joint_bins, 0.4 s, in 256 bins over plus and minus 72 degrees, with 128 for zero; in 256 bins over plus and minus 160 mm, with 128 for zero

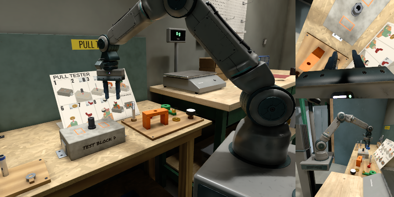R joints -25 34 -21 83 12 65 64, 618 105 163, 1 0 -100, 88 47 1, 41. Torso joints 463. Base. Camera -7 603 355, 62 -74 -25, -77 -64 -2

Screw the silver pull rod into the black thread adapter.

143 125 140 129 120 127 55 94 128 128 128 128
